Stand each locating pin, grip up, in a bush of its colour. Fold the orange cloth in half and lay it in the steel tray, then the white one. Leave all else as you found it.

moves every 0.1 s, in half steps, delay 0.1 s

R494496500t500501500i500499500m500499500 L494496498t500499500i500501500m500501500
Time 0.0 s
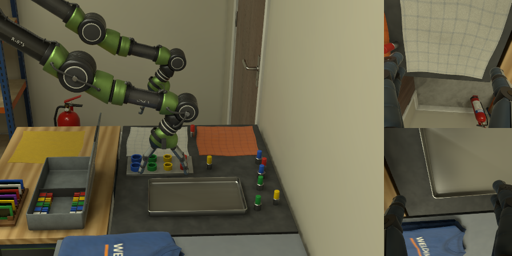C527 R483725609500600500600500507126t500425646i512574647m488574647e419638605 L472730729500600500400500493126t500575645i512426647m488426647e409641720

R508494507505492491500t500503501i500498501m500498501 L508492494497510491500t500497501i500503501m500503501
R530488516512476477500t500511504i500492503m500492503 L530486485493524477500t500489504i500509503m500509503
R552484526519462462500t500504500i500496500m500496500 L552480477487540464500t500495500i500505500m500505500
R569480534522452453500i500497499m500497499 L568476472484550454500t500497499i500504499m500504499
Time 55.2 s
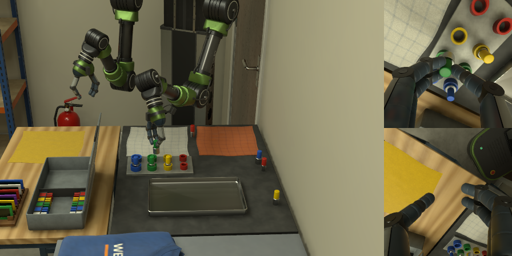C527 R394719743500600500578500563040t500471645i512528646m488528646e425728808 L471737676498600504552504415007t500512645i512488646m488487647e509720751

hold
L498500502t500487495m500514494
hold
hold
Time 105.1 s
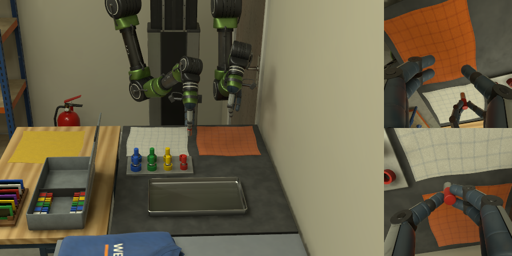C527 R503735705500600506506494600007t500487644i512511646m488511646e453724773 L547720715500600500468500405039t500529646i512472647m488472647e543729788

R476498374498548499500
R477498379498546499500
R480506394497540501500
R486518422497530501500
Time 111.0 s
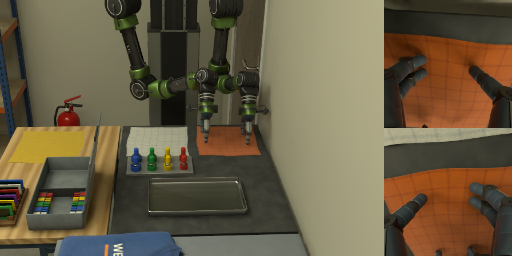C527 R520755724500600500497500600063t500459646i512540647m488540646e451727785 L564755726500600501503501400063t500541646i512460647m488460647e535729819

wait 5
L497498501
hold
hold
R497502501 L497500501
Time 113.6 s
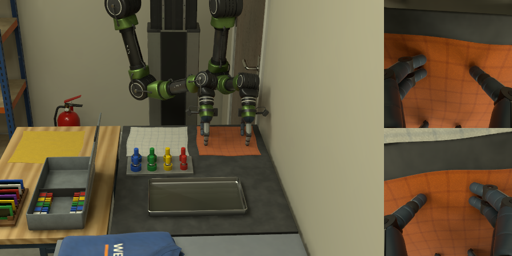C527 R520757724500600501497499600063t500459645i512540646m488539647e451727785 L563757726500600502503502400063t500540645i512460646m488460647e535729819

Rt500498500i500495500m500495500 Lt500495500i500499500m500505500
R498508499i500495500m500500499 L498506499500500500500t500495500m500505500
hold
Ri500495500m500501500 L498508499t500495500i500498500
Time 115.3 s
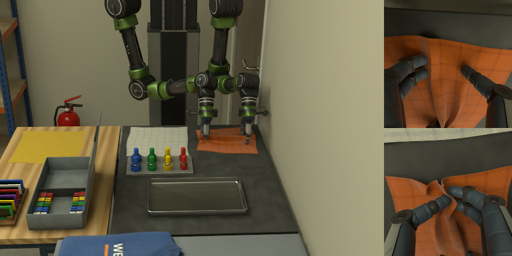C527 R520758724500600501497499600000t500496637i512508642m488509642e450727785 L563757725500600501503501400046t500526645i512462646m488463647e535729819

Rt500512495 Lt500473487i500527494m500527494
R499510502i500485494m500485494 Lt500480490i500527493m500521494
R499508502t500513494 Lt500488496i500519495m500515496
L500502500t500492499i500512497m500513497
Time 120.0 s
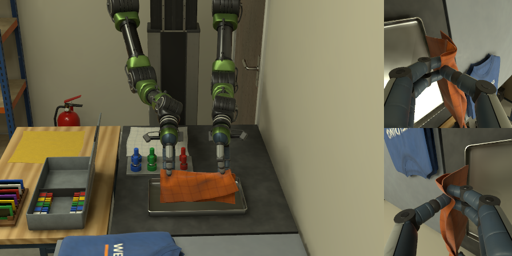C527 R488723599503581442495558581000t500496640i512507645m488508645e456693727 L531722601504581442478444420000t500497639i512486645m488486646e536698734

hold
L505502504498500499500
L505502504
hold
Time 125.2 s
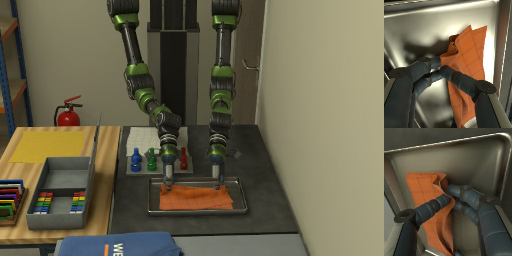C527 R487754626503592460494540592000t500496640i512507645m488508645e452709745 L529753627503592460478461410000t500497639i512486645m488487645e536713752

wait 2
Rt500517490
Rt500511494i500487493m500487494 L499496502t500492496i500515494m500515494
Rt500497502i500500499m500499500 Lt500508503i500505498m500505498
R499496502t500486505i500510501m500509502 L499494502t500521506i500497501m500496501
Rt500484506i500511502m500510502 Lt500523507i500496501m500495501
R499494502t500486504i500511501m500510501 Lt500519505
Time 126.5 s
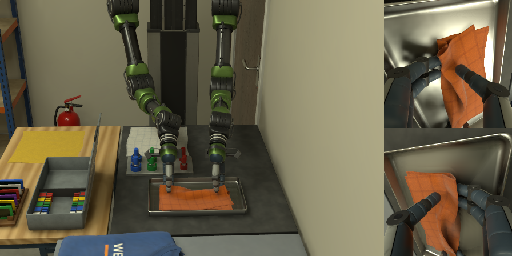C527 R487753626503592460494540592022t500480645i512518647m488519647e452709745 L529753627503592460478462410021t500520646i512482646m488482647e536713752

R499476515 L498476514i500497500m500497500
R498468520t500496500i500505500m500504500 L498468520t500503500i500496500m500496500
R497452528t500496500m500504500 L497454528t500504500i500496500m500496500
R496440539i500504500 L498442539i500496500
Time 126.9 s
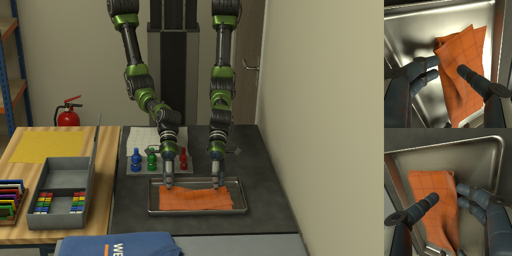C527 R486750627503592460494540592027t500477646i512521647m488521647e451710746 L529750628503592460478461410027t500523646i512479646m488479647e536713753

R497432554502500501500t500494500i500507500m500507500 L496434551502500501500t500507500i500493500m500493500
R493432571506500500500t500496500i500504500m500504500 L495432566506498500500t500503500i500496500m500497500
R489436591508502501500t500490500i500510500m500511500 L495436585509498497500t500510500i500490500m500489500
R481444610513502500500t500497500i500503500m500503500 L500440597513502487500
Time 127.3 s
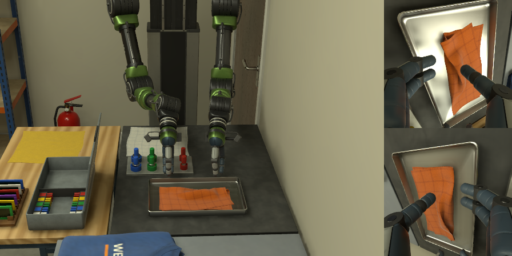C527 R486738637503592462494538592040t500471645i512528647m488528647e450716753 L528738638503592461479463410039t500529646i512472647m488473647e536718760

R466458622516502501500t500493500i500507500m500507500 L508456591512522456500i500493500
R453472625519502500500t500497500i500503500m500503500 L515472576512546424500t500502500i500497500m500498500
R444486625521502501500t500495500i500505500m500505500 L519486563515566402500t500502500i500498500m500498500
R439496623521504501500 L520490553517576396500
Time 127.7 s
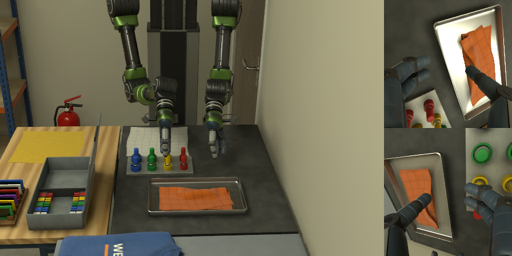C527 R481732655502595468495532595052t500465645i512534647m488534647e447720761 L530731651518592465463474411053t500536646i512465647m488465647e535720765

R437500622520504502500t500497500i500503500m500503500 L517492550521580397500
R437500620518502502500t500498500i500502500m500502500 L512490546524584401500i500499500
R439500617518502502500i500502500 L508492545527588404500i500499500
R440500613518502502500t500499500m500502500 L501490542529590406500
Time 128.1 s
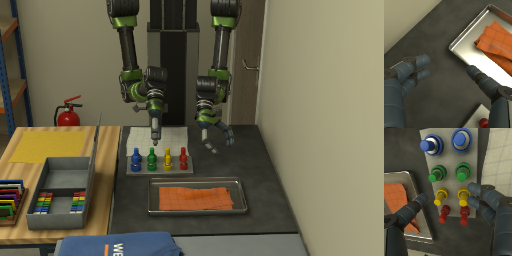C527 R470731678501598479497521598059t500461645i512537647m488537647e439727776 L534729661555570455421526444056t500537646i512464646m488464647e533724773

R444500608518502502500t500499500 L493492542529594411500
R445500602516504501500t500498500i500501500 L484492541529600417500t500501500i500499500m500499500
R449502597516504501500i500501500 L478492541526604422500
R452504594515502501500i500502500m500501500 L470492541522608425500i500499500
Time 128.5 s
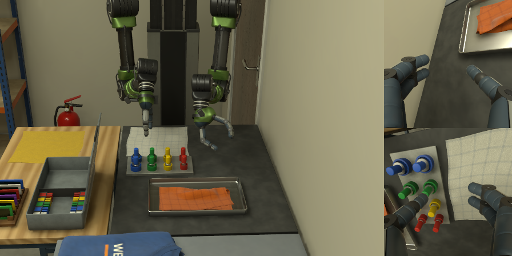C527 R460731696501599489498511599061t500460645i512538647m488539647e434729787 L533728667554550432431572497056t500537646i512464646m488464647e533727782

R454508588515502501500 L462494540519610430500
R457512581515502501500i500501500 L453494541514612431500t500501500i500499500m500499500
R466524567512502502500 L448496544509614434500
R472536552510502501500m500501500 L443496546504616436500i500499500
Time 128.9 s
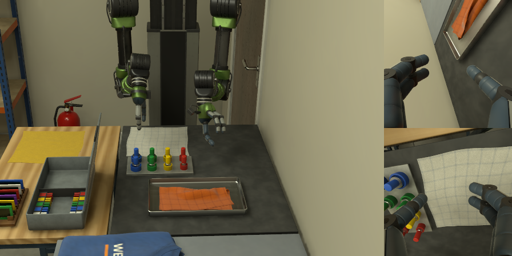C527 R453732710501600496499504600063t500459645i512540647m488539647e431730795 L527726673526541413471589534057t500538646i512463646m488463647e535728789

R480544542 L440496550500616437500
R485548533 L436496553495618437500t500501500i500499500m500499500
R489548522502500501500 L435496557491618436500
R494548513 L436498559488616435500
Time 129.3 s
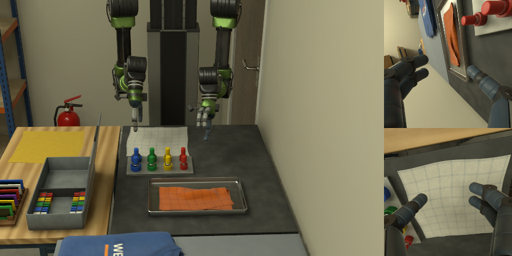C527 R449740718500600500500500600063t500459645i512540647m488540647e427730807 L514726682473542413538587530059t500539646i512463646m488463647e538730799

R496546507 L440500562486614434500
R498544506 L443504565485612432500t500501500i500499500m500499500
R499536504 L446506569486612428500
R499528504 L450508570486610426500m500499500
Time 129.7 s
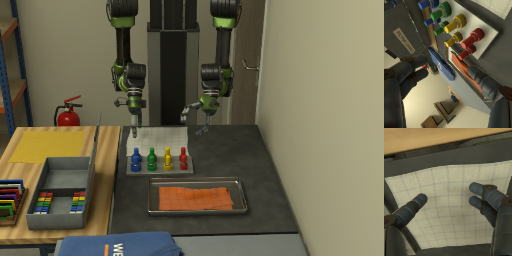C527 R448748719500600501500499600063t500459645i512540647m488540647e426729811 L503726693441553440575565484060t500539646i512462646m488462647e538730801

R499522502 L456510570488608422500i500499500m500499500
R499518502 L464512572490606421500
R501516503 L471512570493606418500
R501512503 L477510570496604415500t500501500i500499500m500499500
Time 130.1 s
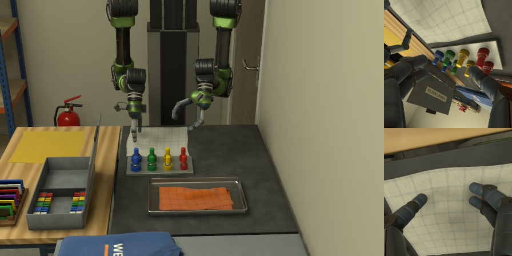C527 R448752719500600501500499600063t500459645i512540647m488540647e425729813 L496728704441575470572532438061t500540646i512461646m488461647e537730799

R501510503 L482508568501602414500
R499510502 L486514563503598415500
R499508502 L489538551505582428500
R499506502 L494568538503562446500
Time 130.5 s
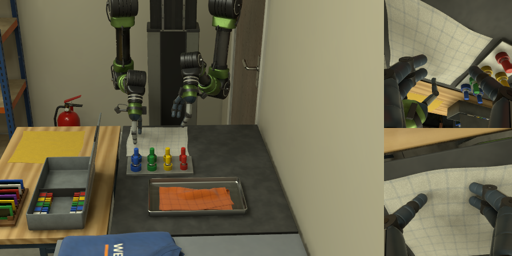C527 R448754719500600501500499600063t500459645i512540647m488540647e425729814 L493731716476597496531504405062t500540646i512461646m488461647e533729795

L498594525502536469500
R501502503 L502602513
L502594507501506496500
L503576505
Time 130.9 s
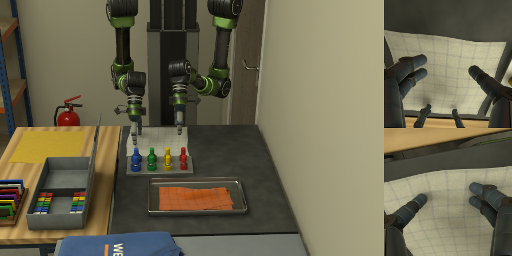C527 R448755720500600501500499600063t500459645i512540647m488540647e425729814 L493747721500600501503501400062t500540646i512461646m488461647e536730802

L501548503
hold
hold
hold
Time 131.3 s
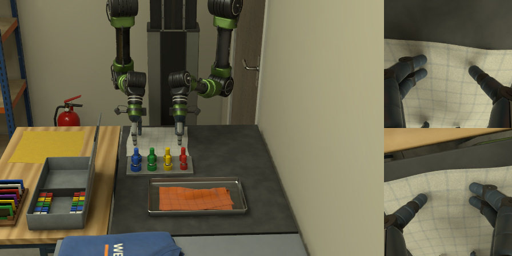C527 R448755719500600501500499600063t500459645i512540647m488540647e425729814 L493755721500600502503501400062t500540646i512461646m488461647e538730804

hold
L499472502
L501442498498500499500t500499500i500501500m500501500
L508414482494498500500t500495499i500503500m500504500
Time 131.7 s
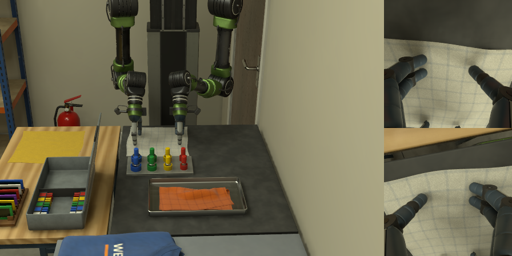C527 R448755720500600501500499600063t500459645i512540647m488540647e425729814 L493753721500600501503501400062t500540646i512461646m488461647e538730804

L519404462489498501500t500497500m500503500
L531410432483496501500t500495500i500505500m500505500
L540424410479494499500t500497500i500503500m500503500
L547438395475494498500t500486498i500510499m500510499
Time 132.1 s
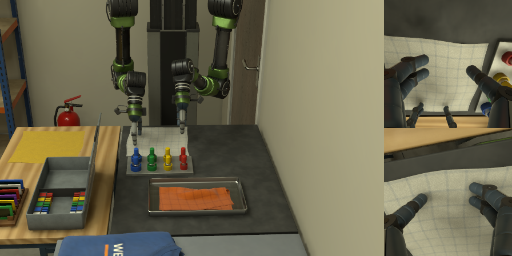C527 R448755720500600501500499600063t500459645i512540647m488540647e425729814 L498736711500600493505493400053t500535646i512465646m488465647e533729795

L551448390473494499500t500495500i500506500m500507500
L552458387473494499500t500495500m500505500
L553468383475494500500t500497501i500504501m500504501
L554482381477494499500i500504500m500505500
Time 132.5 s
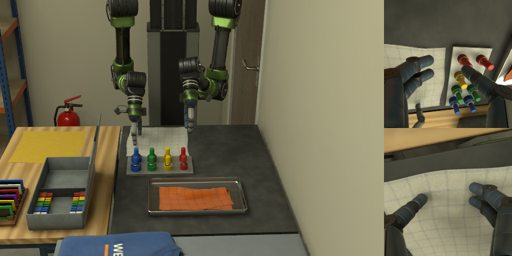C527 R448755720500600501500499600063t500459645i512540647m488540647e425729814 L506729691500598478509478403039t500528645i512471646m488472647e531727786

L556492380477496499500t500496500i500505500m500505500
L556502380479496499500t500496500i500505500m500505500
L556506380479496501500t500495500i500505500m500505500
L556510380479496499500i500505500m500504500
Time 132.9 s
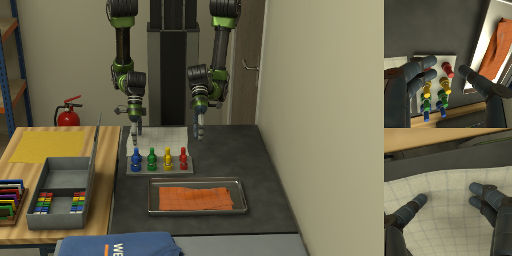C527 R448755719500600501500499600063t500459645i512540647m488540647e425729815 L516728669501594467511467406028t500523645i512477647m488478647e532725776

L556512380479496499500t500496499i500503499m500503499
L554512379479496499500t500487495i500510497m500510497
L554512379479496501500t500496500i500504500m500505500
L554512381479496501500
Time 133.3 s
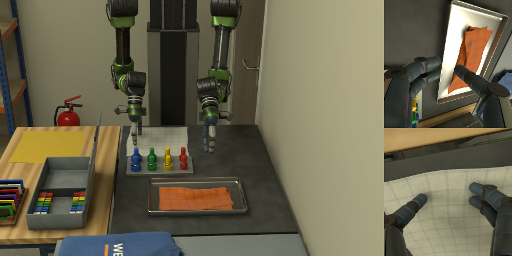C527 R448755720500600501500499600063t500459645i512540647m488540647e425729815 L525730648502590457513457411011t500513643i512484645m488485645e533721766

L553514383479496501500t500502503i500501502m500501502
L547522389479496499500t500498500i500501500m500502500
L539534399481496500500t500490496i500508497m500508497
L529544417t500498499i500502499m500502499
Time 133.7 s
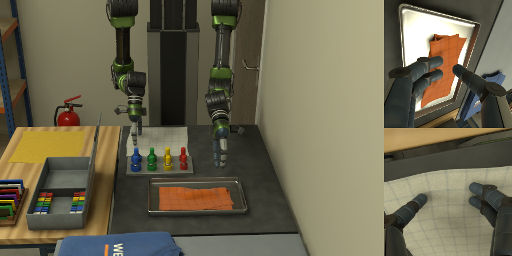C527 R448755719500600501500499600063t500459645i512540647m488540647e425729815 L533733630503585448515448416012t500515645i512485646m488486647e535717758

L518554432t500502501i500500501m500499501
L511560447i500498502
L504566455
L502564463m500499500
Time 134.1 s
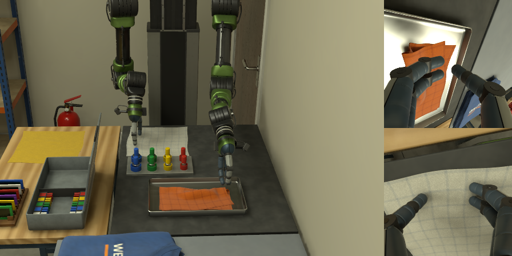C527 R448755720500600501500499600063t500459645i512540647m488540647e425729815 L537743617503584445516445418011t500514645i512486647m488487647e536710748

L500556468
L500536481
L499518491
hold
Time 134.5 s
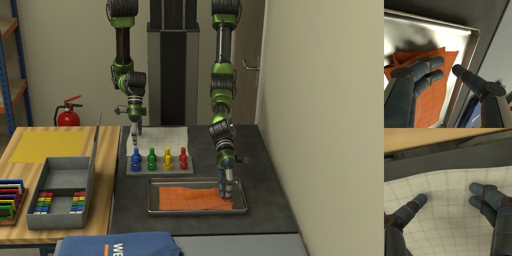C527 R448755719500600501500499600063t500459645i512540647m488540647e425729815 L537751612503583445516445418011t500515645i512486647m488486646e536706744

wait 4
L501500503
hold
L501502503
hold
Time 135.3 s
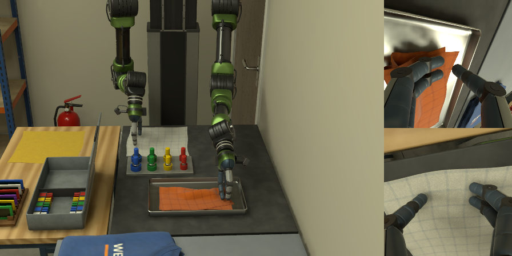C527 R448755720500600501500499600063t500459645i512540647m488540647e425729815 L537751612503583445516445418011t500515645i512486647m488486646e536706743

L499500502
L499500502
hold
L499500497
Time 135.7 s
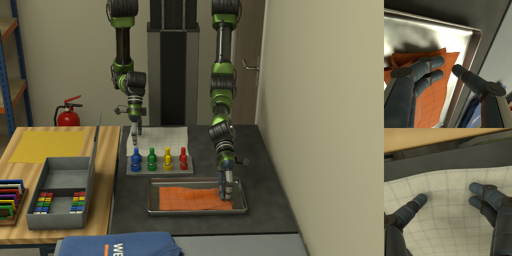C527 R448755720500600501500499600063t500459645i512540647m488540647e425729815 L537752612503583445516445418011t500515645i512486647m488486646e536706743

L498500493
L497500489
L499500485
L497500484
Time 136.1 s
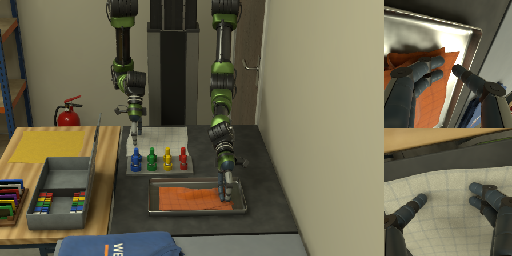C527 R448755720500600501500499600063t500459645i512540647m488540647e425729815 L536752611503583445516445418011t500515645i512486647m488486646e536705742

L498500487
L497498491
hold
hold
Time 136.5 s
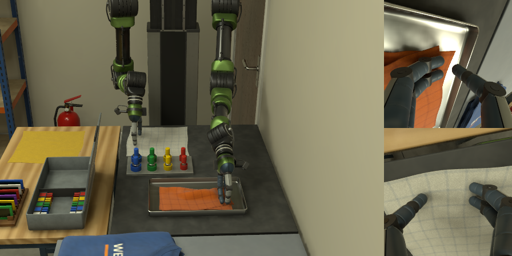C527 R448755719500600501500499600063t500459645i512540647m488540647e425729815 L536753608503583445516445418011t500515645i512486647m488486646e536701738

hold
L501494503
L503492505
L506492521
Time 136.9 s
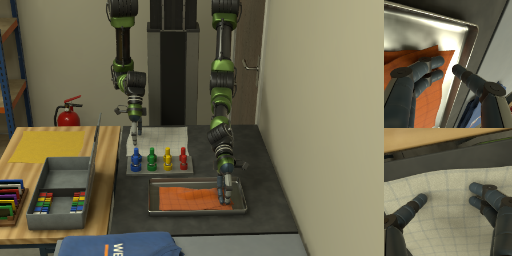C527 R448755720500600501500499600063t500459645i512540647m488540647e425729815 L536753608503583445516445418011t500515645i512486647m488486646e536701738

L507494536
L505500535
L503502522
hold
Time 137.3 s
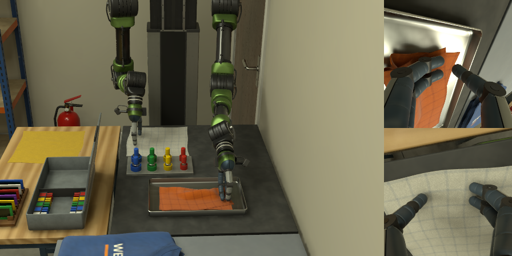C527 R448755720500600501500499600063t500459645i512540647m488540647e425729815 L537752612503583445516445418011t500515645i512486647m488486646e536706744

R500500500
hold
hold
hold
hold
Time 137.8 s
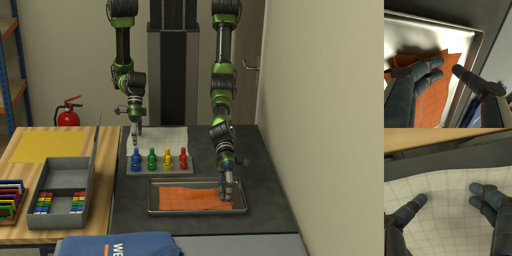C527 R448755719500600501500499600063t500459645i512540647m488540647e425729815 L537753613503583445516445418011t500515645i512486647m488486646e536706744

hold
hold
L499500502
L499502502
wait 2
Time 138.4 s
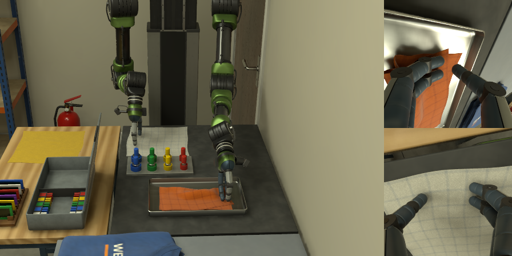C527 R448755719500600501500499600063t500459645i512540647m488540647e425729815 L537753613503583445516445418011t500515645i512486647m488486646e536706744

L501500503
L501502503
L501502503
hold
hold
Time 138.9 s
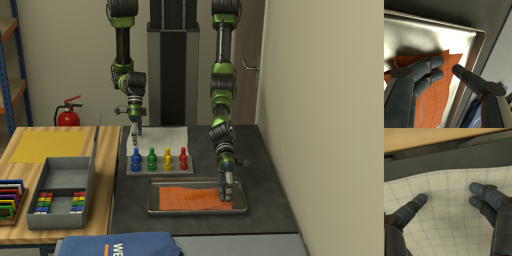C527 R448755719500600501500499600063t500459645i512540647m488540647e425729815 L537754613503583445516445418011t500515645i512487646m488486646e536706744

hold
L501502503
Li500499500
L501502503
hold
L499502502i500497501
